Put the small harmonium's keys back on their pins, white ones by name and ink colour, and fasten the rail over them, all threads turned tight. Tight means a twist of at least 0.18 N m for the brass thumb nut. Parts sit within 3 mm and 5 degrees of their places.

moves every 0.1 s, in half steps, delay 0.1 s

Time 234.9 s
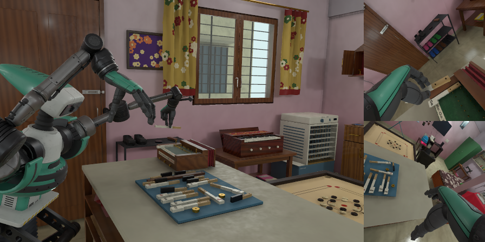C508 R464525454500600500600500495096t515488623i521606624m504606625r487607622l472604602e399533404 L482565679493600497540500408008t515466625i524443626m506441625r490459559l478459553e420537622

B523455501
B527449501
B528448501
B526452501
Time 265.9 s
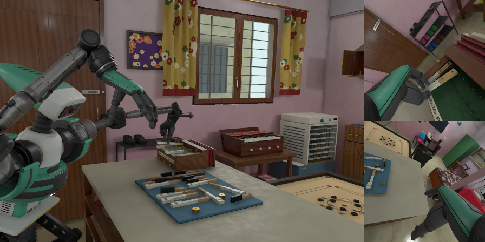C508 R467525438500600500600500492096t515488623i521606624m504606625r487607622l472604602e400532391 L479587670486599490538497408009t516467625i524442626m506442626r490459559l478459553e416546621

Li499504498
hold
hold
hold
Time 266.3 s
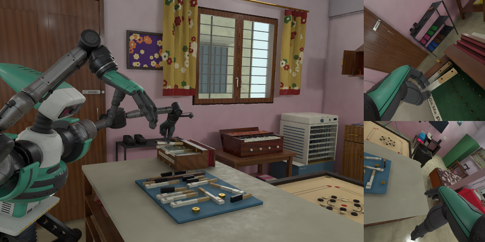C508 R467525438500600500600500492096t515488623i521606624m504606625r487607622l472604602e400532391 L479587670486599490538497408009t516467625i524442626m506442626r490459559l478459553e416546621

L503502501504498498500
L504504503506496495500
L504506505508494494500
L504504505506496495500
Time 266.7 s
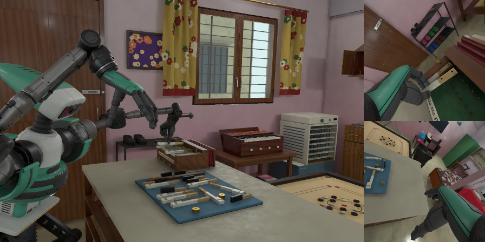C508 R467525437500600500600500492096t515488623i521606624m504606625r487607622l472604602e400532391 L480587670488599493540498408009t516467625i524442626m506442626r490459559l478459553e416547621

L501504502
L500504500502498499500
L498506501
L499506503
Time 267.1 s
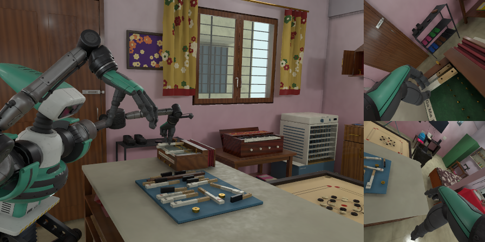C508 R467525437500600500600500492096t515488623i521606624m504606625r487607622l472604602e400532391 L481588671490599496542500409009t516467625i524442626m506442626r490459559l478459553e415547621

L499506503
L498504501
L499506498
L501506497
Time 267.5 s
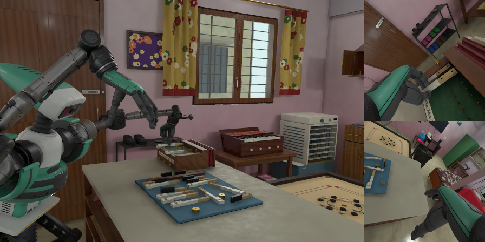C508 R467525438500600500600500492096t515488623i521606624m504606625r487607622l472604602e400532391 L480590671490599496542500409009t516467625i524442626m506442626r490459559l478459553e415548622

L501506497
L500504500
hold
hold
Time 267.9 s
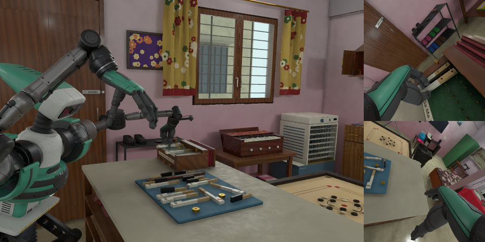C508 R467525438500600500600500492096t515488623i521606624m504606625r487607622l472604602e400532391 L481591671490599496542500409009t516467625i524442626m506442626r490459559l478459553e415548622

L499500498
hold
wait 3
L500500500
L499504498502500499500t500495498i499503499
